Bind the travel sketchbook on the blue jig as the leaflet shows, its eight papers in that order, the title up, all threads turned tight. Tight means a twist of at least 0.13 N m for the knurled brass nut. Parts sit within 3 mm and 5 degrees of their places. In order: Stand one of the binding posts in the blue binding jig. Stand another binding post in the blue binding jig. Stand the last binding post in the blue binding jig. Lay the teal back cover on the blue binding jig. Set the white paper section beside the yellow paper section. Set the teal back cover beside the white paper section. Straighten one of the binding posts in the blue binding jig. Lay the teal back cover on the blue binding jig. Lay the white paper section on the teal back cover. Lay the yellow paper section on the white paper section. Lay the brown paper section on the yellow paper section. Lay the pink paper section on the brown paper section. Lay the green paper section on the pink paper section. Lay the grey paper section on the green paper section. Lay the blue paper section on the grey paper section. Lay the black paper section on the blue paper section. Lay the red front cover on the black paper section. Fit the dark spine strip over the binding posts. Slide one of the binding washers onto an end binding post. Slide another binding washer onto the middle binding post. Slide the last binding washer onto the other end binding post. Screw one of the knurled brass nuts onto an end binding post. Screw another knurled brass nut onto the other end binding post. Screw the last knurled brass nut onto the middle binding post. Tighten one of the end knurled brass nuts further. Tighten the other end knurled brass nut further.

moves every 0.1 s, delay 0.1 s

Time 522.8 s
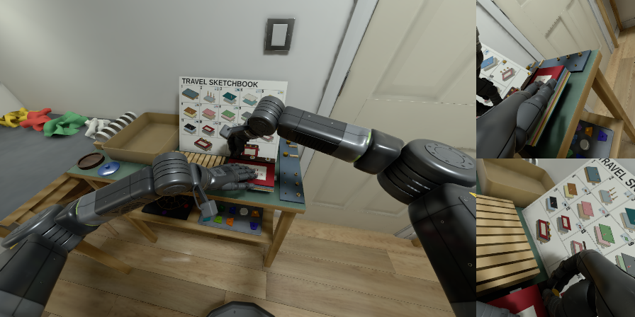C543 R500592355495600501449497586013t522535622i523564626m506563626r490541561l478540555e584552294 L495604318509599508422512438030t556396575i527357597m504346602r482355598l460377585e400585282 E504533

R501500501501456500500t496495501r500500502l501500502
R500500501502453500500t500502500i500500499m500501500 Lm500523519
R500499500503452500500t502505500m500499500r500500502l500500502 Lm500521517
R500499499503453501500r500500502l500500502 L497510498m500521517
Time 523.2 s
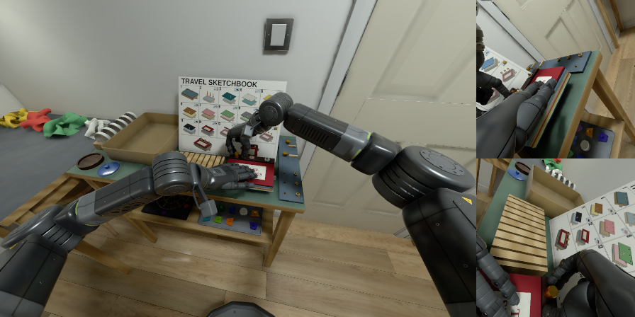C544 R500593355496600499416497554027t514524624i524567626m507566625r490541564l479540558e582556294 L495604318509599509422513438030t556396575i527357597m503348603r482355598l460377585e400585282 E504533

R500499499502467501500t501502500 Lm500521517
Ri500499500r500499501 Lm500521517
Rt500501500 L498509498
hold
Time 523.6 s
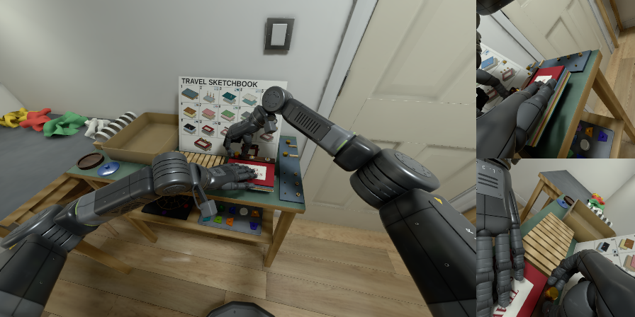C544 R500592355495600500401495512023t515528624i523566626m507565625r490541566l478540560e574559296 L495604318509599508422512438030t556396575i527357597m504347602r482355598l460377585e400585282 E504533

hold
Rt500504500i500494500m500495500
hold
Rt500504500i500493500m500495500
Rt500504500i500498499m500499499 Lm500521518
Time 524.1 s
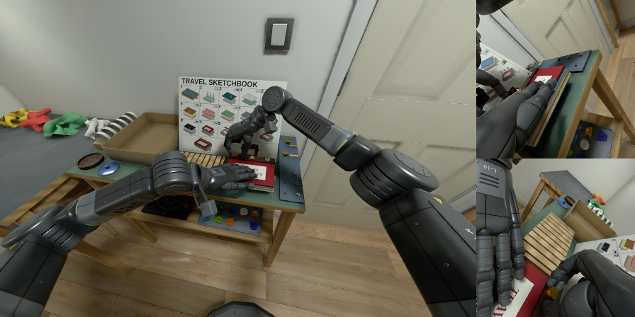C544 R500592355495600500401495512016t515531624i524561626m507562626r490540566l478540560e574559296 L495604318509599508422512438030t556396575i527357597m504347602r482355598l460377585e400585282 E504533

Rt500499500i500497499m500499499
Rt501509497i499493497m499494497r500500499l501500499
Rt502520493i498487496m499489496r500500497l501500497 Lm500521518
Rt503528488i497484494m499485494
R501499499500508500500m499487494r500500497
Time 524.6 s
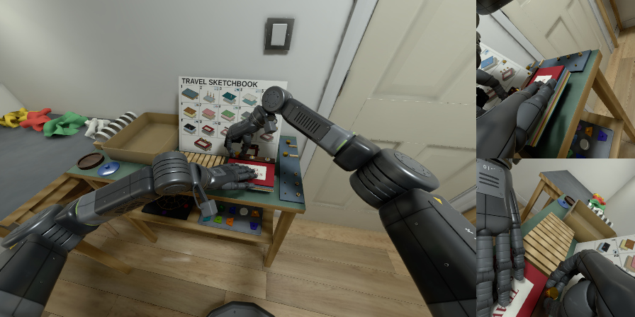C544 R500593355495600500401495512011t516533624i524559625m506559625r490540565l479540559e574559296 L495604318509599508422512438030t556396575i527357597m505347602r482355598l460377585e400585282 E504533

R501499500499525500500i497484494m499487494r500500497l500500498e521495495
R501499500498541500500t502527489l500500498
R501498500498549500500i496485494r500500497l500500498
R500499499498550500500t505526489r500500497l500501498e514491496
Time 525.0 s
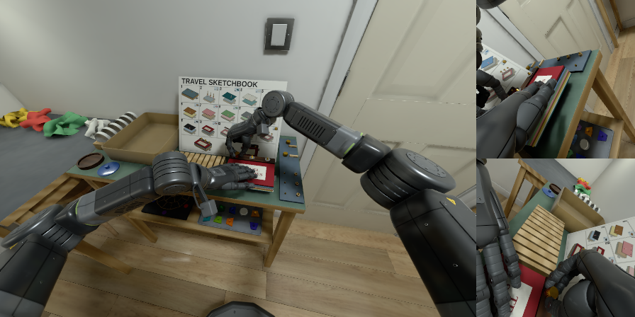C544 R500593355496600500407496538009t514535623i526557625m506559625r490540561l479540556e580557295 L495604318508599508422512438030t556396575i527357597m504347602r482355598l460377585e400585282 E504533

R501498500498543501500e504500499
R502498502499527501500t511526489m500484492r500501498l500501498
hold
R502498501t515526489r499501498l500501498 Lm499521518
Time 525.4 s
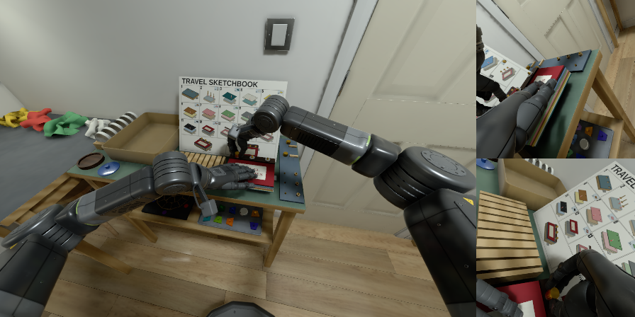C544 R500593355495600500440497580008t507536623i524556625m506560625r490540558l479541553e584556294 L495604318509599508422512438030t556396575i527357597m505346602r482355598l460377585e400585282 E504533

hold
Rt513523491i497489495m497486493r500501499
Rt506510497i499495498m498494497
Rt499500500i500501500m501500500r501500501l500499501
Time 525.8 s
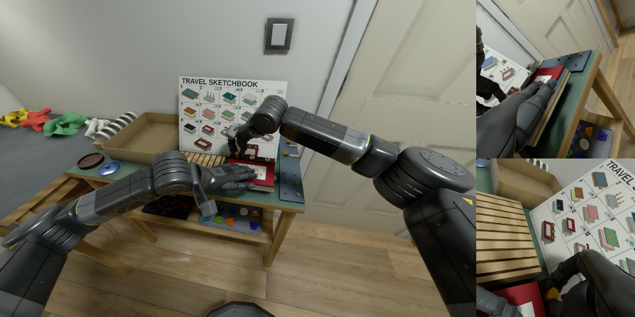C544 R500593355495600500441497581008t508535623i524556625m507560625r490541556l478542551e584556294 L495604318508599508422512438030t556396575i527357597m504347602r482355598l460377585e400585282 E504533

Rt500499500m501501500
R502499500500499499500m501500500
R501499499500486499500t501500500i499500500m500500499
R501500499501469500500t500497500i499501500m501503500e499504500
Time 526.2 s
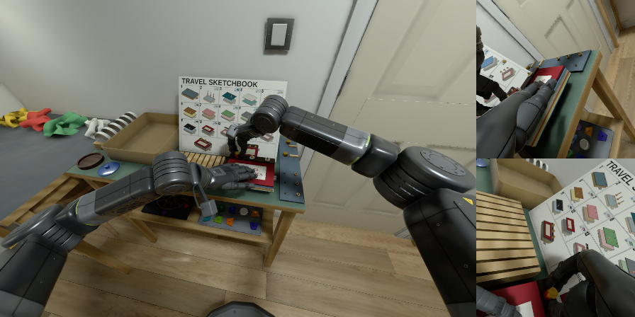C544 R500592355495600501440497580012t507533623i525559626m508561626r491541557l478541552e584556294 L495604318508599508422512438030t556396575i527357597m504347602r482355598l460377585e400585282 E504533

R501500500501455500500t503494500i500506499m500506499r499499502l500500502
R501500500502450500500t505495501i499506499m499505500 Lm500521518
R500500499502449501500t506497501i499506499m498502500r499499506l501499505e472506507
R499499499502462501500i499502500m498499500
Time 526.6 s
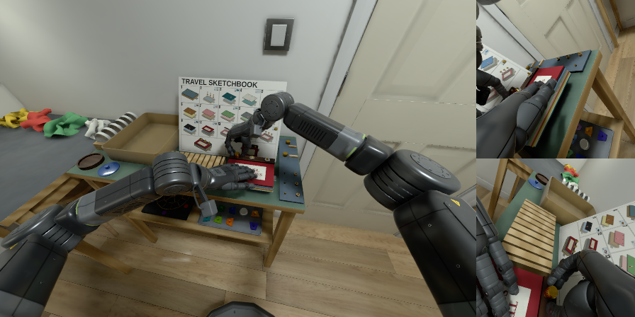C543 R500593355496600500407497537023t511528623i524565625m508567625r490540559l478541554e580558294 L495604318508599508422512438030t556396575i527357597m504347602r482355598l460377585e400585282 E504533

R500499499502479501500t503500500r500499503l501499504
Rt502500500i500498500r500500502
Rr500500502
Rt501500501l500500501
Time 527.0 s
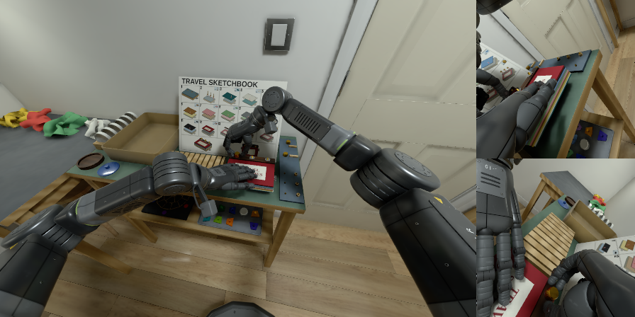C544 R500593355495600500401495511022t515528624i523566625m506566625r490540564l479539559e574558296 L495604318509599508422512438030t556396575i527357597m504347602r482355598l460377585e400585282 E504533

Rt500502501i500498501m500497501r500501502
Rt500504500i500497500m500496500
Rt500505500i500496500m500495500
Rt500506500i500495500m500494500
Ri500496500m500499500
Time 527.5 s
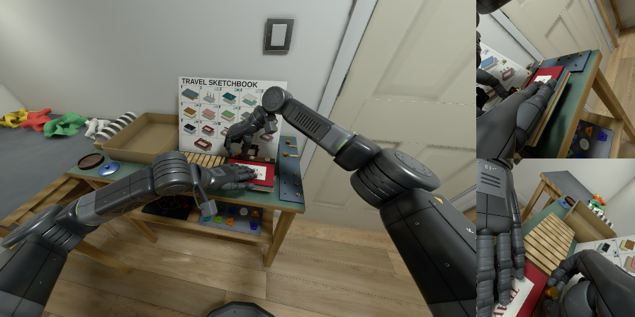C544 R500593355495600500401495511016t515531624i523562625m506562625r490540566l478539559e574558296 L495604318508599508422512438030t556396575i527357597m504347602r482355598l460377585e400585282 E504533

Rt500502500i500499500m500499500
Rt501513496i499495498m500494497r500500498l500500499
Rt502523491i498490496m499488494r500500497l501500497 Lm500521519
R500500500499506500500t503529487i498486495m499485493
R500499500499521500500r500500497
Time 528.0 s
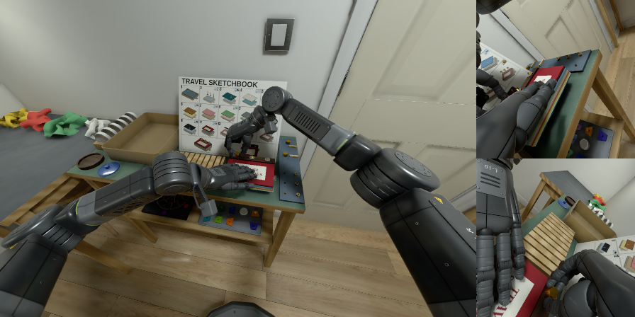C544 R500593355495600500401495511011t515534624i524560625m506560625r490540565l478539558e574558296 L495604318508599508422512438030t556396575i527357597m504346602r482355598l460377585e400585282 E504533

R500499500498537500500i498486494m500485493r500500497l501500498 Lm500520518
R501499500498545500500t504528488i497487495l501500498e527487493 Lm501521518
R500499500498548501500t504523491i497489496m499487495r500500497l500500498
R501499500498548501500t506520492i497492497m499488495l500500498
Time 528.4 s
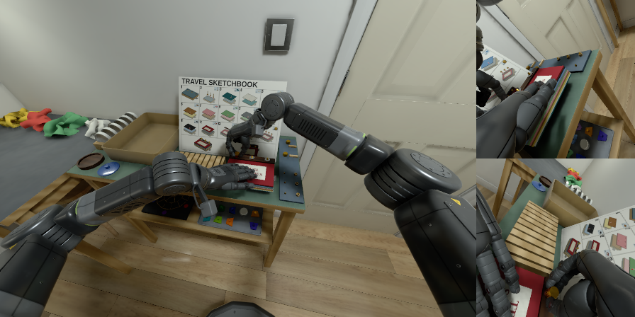C543 R500593355496600500412497548009t512535624i525558625m507560625r490540561l479539555e582557294 L495604318509599508423512438030t556396575i527357597m504346602r482355598l460377585e400585282 E504533

R501499501498543501500t510523491i497491497m498486494r500501497l500500498
R501498501499527500500t512526489i497489495m499485492r500501497l500501498 Lm500520517
R501498501500512500500t514527488i497488495m499484492l500501498
Rt515527488i497487495m500486493r500501498 Lm500519516
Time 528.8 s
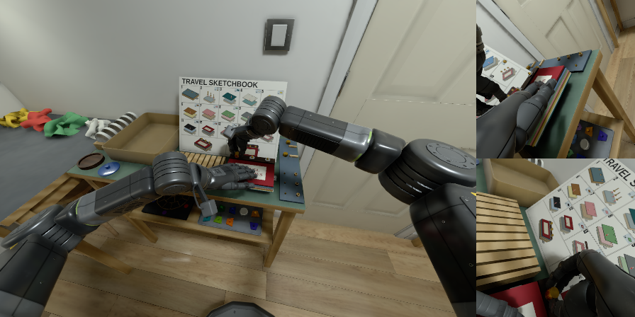C543 R500593355495600500448497585007t508536623i524558625m505559625r490541558l479540553e584551294 L495604318509599508423512438030t556396575i527357597m505347602r482355598l460377585e400585282 E504533

Ri497485494m500490495l500501499 Lm500520517
Rt513524490i497486495m500491496
Rt506511497i498494498m500496498
Rt499500500i499500500m500500499r500499501l500499501
Rt499499500i499501500m500501500
R500499499t500501500i499499500m500499500
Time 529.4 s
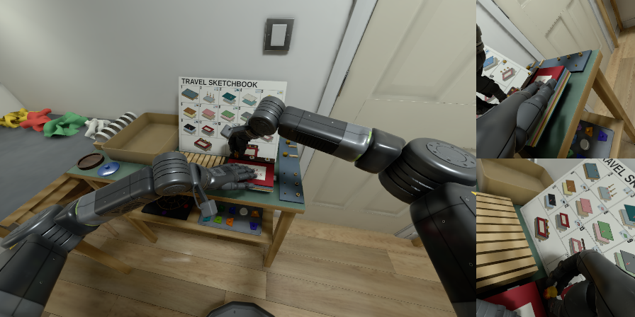C543 R501593355495600500450497587008t509536623i525560625m506557624r490541557l478541551e583551294 L495604318509599508423512438030t556396575i527357597m505347602r482355598l460377585e400585282 E504533

R500499499500488500500t501501500i500500499m500499500
R500500499501471500500t501500499i500501499m500501499
R501500499502457500500t503495499i500506499m500506499r500500502l501500502
R500499499502453500500t505493500i499506500m500508500r500500504 Lm499519517
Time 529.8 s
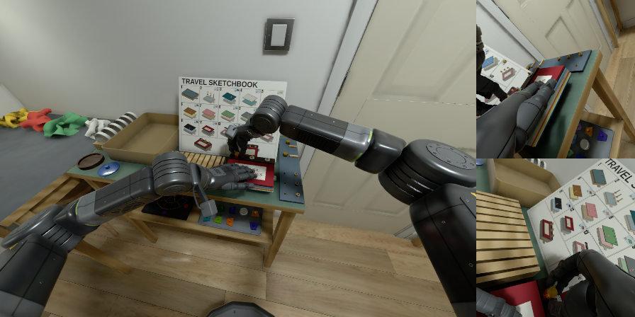C543 R501593355495600500438497578011t508534624i525561625m506558624r490541557l478540552e584552294 L495604318509599508423512438030t556396575i527357597m505347602r482355598l460377585e400585282 E504533

R501499499503452500500t506494501m500508501r500499504l501499505
R500500499503452500500t504498501i499500501m500504501r500498503l500499504
R501500499502464501500m500500501r500499503l500499504 Lm500520517
R500500499501480500500
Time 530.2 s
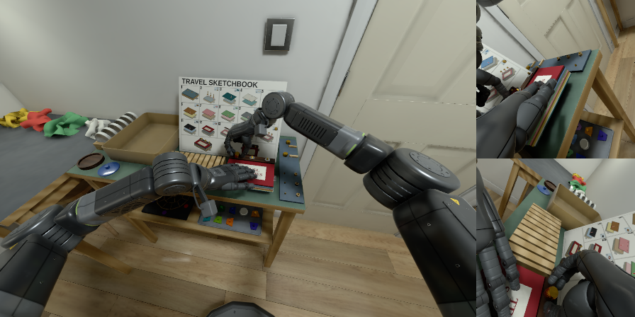C543 R501593355495600500404496528024t514528624i524567625m506567625r491540562l479539557e578558295 L495604318508599508422512438030t556396575i527357597m504346601r482355598l460377585e400585282 E504533

Rl500500502
Rr500500502
Rt500500501
Rt500502501i500495500m500496500r499501502
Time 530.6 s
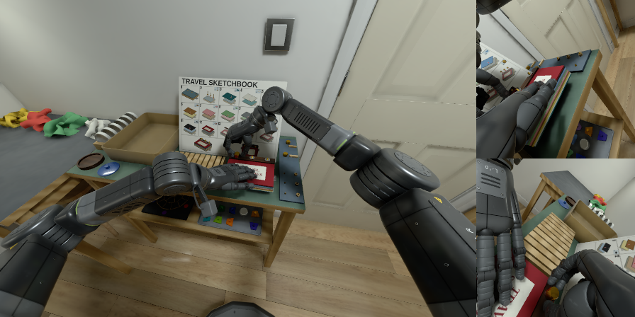C543 R500593355495600500401495511022t515529624i524566626m506565625r491539565l478539559e574558296 L495604318508599508422512438030t556396575i527357597m504347602r482355598l460377585e400585282 E504533

Rt500504500i500494500m500495500
Rt500505500i500494500m500495500
Rt500506500i500494500m500499500
Rt500505500i500499500
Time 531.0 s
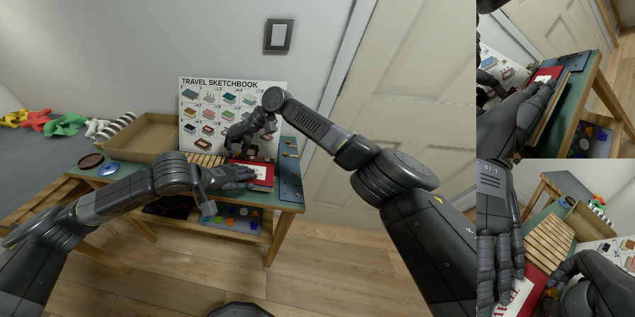C543 R500593355495600500401495511014t515532625i524561626m506562626r490540566l478539560e574558296 L495604318508599508422512438030t556396575i527357597m504347602r482355598l460377585e400585282 E504533

Rt501508497i499495498m500495498r500500499
Rt502518493i498490496m500489496r500500497l501500498
Rt503527488i497484494m499485493
R501499500500506500500t503527488i497485494r500500497l501501497e507497499
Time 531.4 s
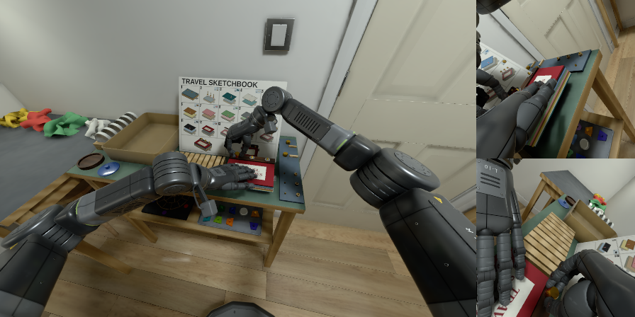C543 R500593355495600500401495511011t515534624i524559626m506560625r490540564l479539558e574558296 L495604318508599508422512438030t556396575i527357597m504347602r482355598l460377585e400585282 E504533

R501499500499522500500t503528488i497484494m499485493r500500497 Lm500520518
R501499501498539500500i497485494l501500498
R501499501498548501500r500500497l500500498
R501499501498549501500l500500498
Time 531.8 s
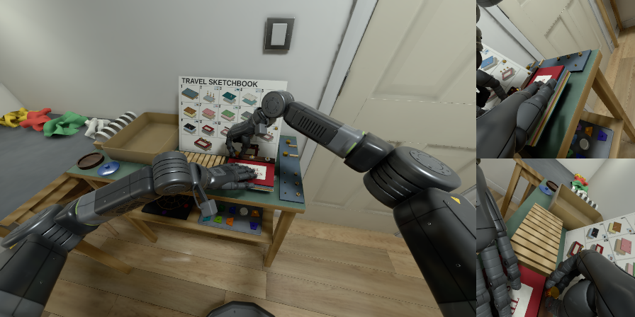C544 R500593355496600499409497542008t513535624i524557625m505559625r490540561l479540556e580557295 L495604318508599508422512438030t556396575i527357597m504346602r482355598l460377585e400585282 E504533

R501499501499545501500e507489498
R501499502499531500500t510527488i497488495r500501497l500501498 Lm500521518
R502498502500515500500
Rt515527488l500501498 L499510498m500521518
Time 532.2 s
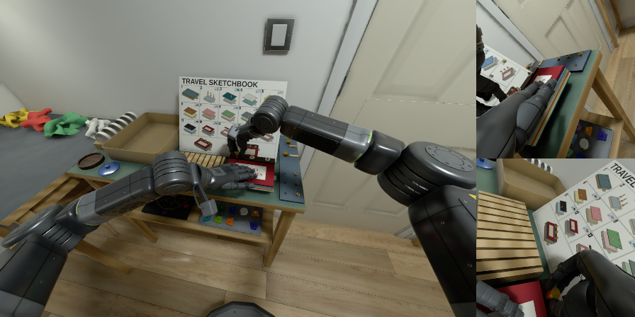C543 R500593355495600500440497580007t507536623i524555625m504560625r490540558l478540553e584553294 L495604318508599508422512438030t556396575i527357597m504346602r482355598l460377585e400585282 E504533

hold
Rt516527489i496488495r500501499l500501498
R501499500500500500500
Rt517527488i496487494r500501499
hold
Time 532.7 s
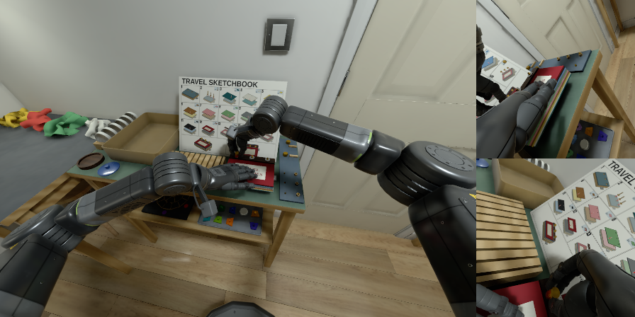C543 R500593355495600500441497580008t510536623i524556625m504560625r490541557l478542551e584553294 L495604318509599508423512438030t556396575i527357597m504347602r482355598l460377585e400585282 E504533

R501499500r500502499
R501499500500500500500
Lm501521517
hold
hold
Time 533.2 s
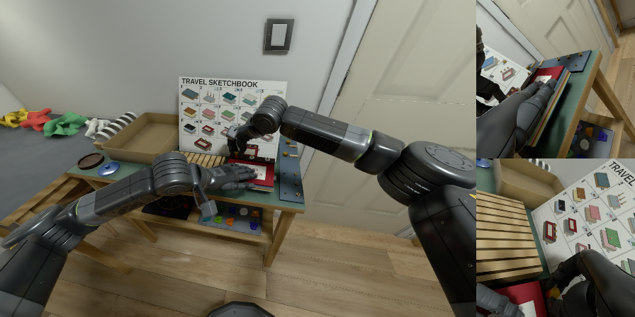C544 R500593354495600500440497580008t512535624i524556625m504560625r490543556l478542550e584553294 L495604318509599509423512438030t556396575i527357597m504347602r482355598l460377585e400585282 E504533

L498509498m501521518
R501499500500501500500t507515495i498493497m501492496 Lm501522518
R502499502500502500500t500499500i500499500m500499500 Lm501522519
Ri500501500m500501500
R502499502t500499500i500502500m499501500
R502499501501491500500i499500500 Lm500522519
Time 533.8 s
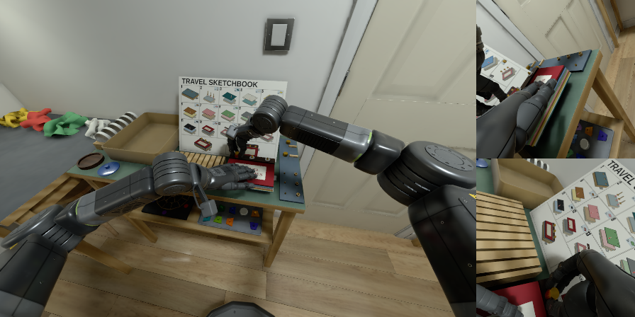C544 R500593355495600500441497581012t511532624i524558625m504561626r490543556l478542550e584553294 L495604318509599508423512438030t556396575i527357597m505346601r482355598l460377585e400585282 E504533

R502499500501474500500t501500500i499500500m500501500
R502499500502459500500t501495500i499505500m501505500r500499502l500499501
R502499500502452500500t502495500i499506499m501503500r500496504l501498505
R501499500503450500500t503496500i499505499m501502500r500499505l500499504
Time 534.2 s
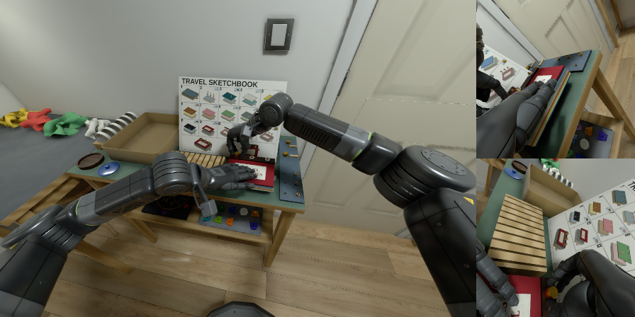C544 R501593355496600500417496555019t512530624i524563626m505564626r490543557l478541551e583555294 L495604318509599508423512438030t556396575i527357597m505346602r482355598l460377585e400585282 E504533

R500499499502457501500t502499500r500499503l501498504
R499499499502473501500i501500500m501500500r500501505l501499504
R500499499l501499504 Lm500522519
Rt500501500
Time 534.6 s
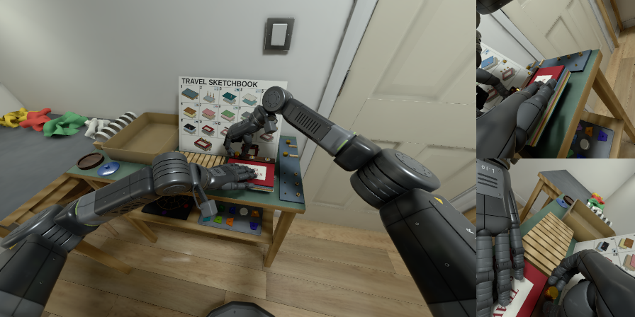C544 R501592355495600500401495511023t515528624i524566625m506565626r490541562l479539557e575559296 L495604318509599508423512438030t556396575i527357597m505347602r482355598l460377585e400585282 E504533

Rr500500502l500500502
Rt500502500i500499500m500497499r500499502
Rt500504500i500496500m500494499
Rt500504500m500495500
Rt500504500i500496500m500496500
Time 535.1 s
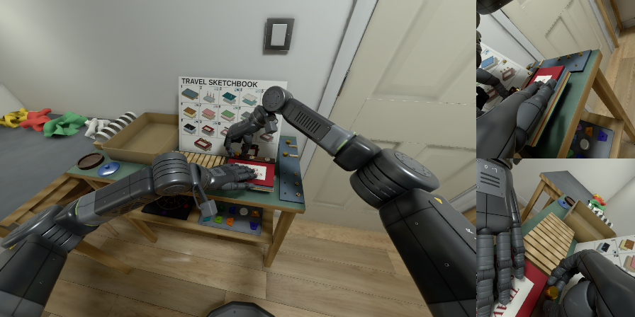C544 R501592355495600500401495511019t515530624i524564625m506562625r490541566l479539560e574559296 L495604318509599508423512438030t556396575i527357597m504347602r482355598l460377585e400585282 E504533

Rt500504500i500496500m500501500
Rt500504500i500496500
Rt501504499i499498500m500496499
Rt502514495i498494498m500491497r500500498l500501498
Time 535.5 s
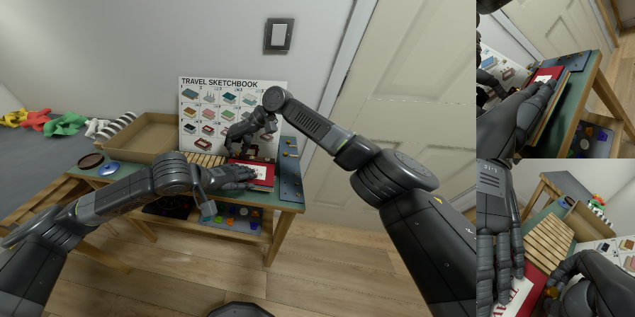C544 R501592355495600500401495511014t515533625i525561626m506562625r490540566l479539560e574559296 L495604318509599508423512438030t556396575i527357597m504346602r482355598l460377585e400585282 E504533

R501500499500502500500t502520492i498490496m500489495r500500497l501500497
R501500500499516500500m500490496l501500497
R501499499498532500500t502519493i498489496m499489496r500500497l501501497e525493494
R501499499498544500500i498490497r500500497l501500498
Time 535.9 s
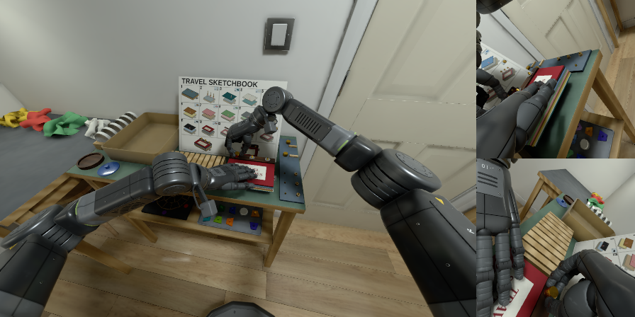C544 R501593355495600500402495517010t514535624i524560625m506560625r490540563l479539557e576559295 L495604318509599508423512438030t556396575i527357597m505346602r482355598l460377585e400585282 E504533

R501499499498547500500t505519493l500500498
R501499500498548500500t506522492i497490496m500487494r500500497l500500498
R501499501498546500500t508520493l500500498
R501498500499533501500t509519493m500489494r499500497l500501498
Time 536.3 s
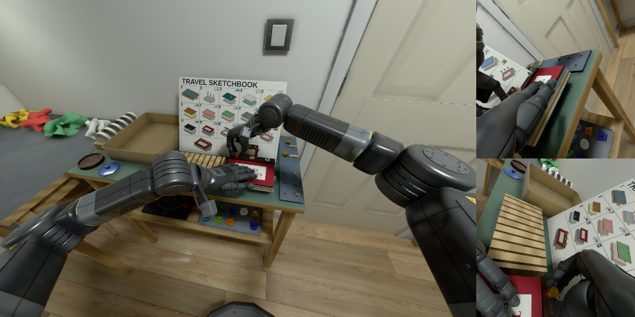C543 R501593355496600500427497568009t510536623i525559625m506559626r491540560l479540554e584554294 L495604318509599508423512438030t556396575i527357597m504346602r482355598l460377585e400585282 E504533

Rt512521492i497489496m499487494r499501498l500501498
Rt513524490i498487495m499487494 Lm499523519
R500498499500501500500t513526489i497485494r500501499l500501499
Rt513526489i497484494r500501499l500501499
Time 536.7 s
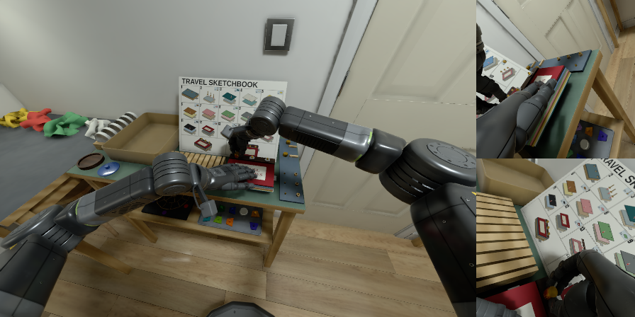C544 R501593355495600500450497586007t509537623i524560625m506557624r490541557l479541552e584551294 L495604318509599508423512438030t556396575i527357597m505347602r482355598l460377585e400585282 E504533

hold
Rt514526488r500501499 L498510498
hold
Rt512520492i496487495m499491496 Lm500522518
Rt505508498i498495498m500496498
R500499500499500500500t500499500i500501500m500501500
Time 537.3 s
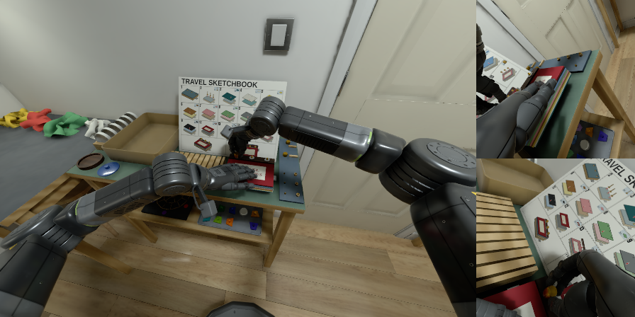C543 R501593355495600501450497587006t510537623i525560625m505556625r490542556l478542551e584551294 L495604318509599509423512438030t556396575i527357597m504347602r482355598l460377585e400585282 E504533

Rt500499500m501502500 Lm500521518
R500499499500498500500i500499500m501500500
R500499499501485500500t501500500i500500499m500501500
R500500499501468500500t501498500i500503500m500503500 Lm501521518
